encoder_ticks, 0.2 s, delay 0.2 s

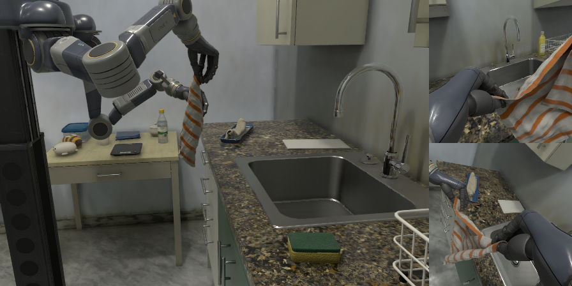R joints 48 86 -63 103 89 -75 16, 476 -98 1230, -4 16 -99, 75 65 8, 0, tips 14 47 123, 23 51 126, 2 48 125, -13 47 122, -28 49 109. L joints 28 9 -18 113 49 -70 -8, 491 107 1083, 22 -61 -76, -91 15 -38, 0, tips 13 -47 124, 22 -52 126, 2 -53 127, -12 -47 121, -28 -49 109. Torso joints 698. Base. Camera 381 -1194 1334, 12 95 -27, 99 -13 -1
2594,3021,1335,3220,3063,1189,2225,0,14,47,123,23,51,126,2,48,125,-13,47,122,-28,49,109,2361,2147,1846,3330,2609,1255,1962,0,13,-47,124,22,-52,126,2,-53,127,-12,-47,121,-28,-49,109,698,0,0,2048

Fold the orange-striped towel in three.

2633,3021,1248,3324,2879,1207,2475,0,19,77,106,18,29,116,5,39,120,-13,47,122,-28,49,109,2357,2245,1777,3401,2413,1121,2144,0,20,-81,105,19,-29,115,5,-39,120,-12,-47,122,-28,-49,109,697,0,0,2048
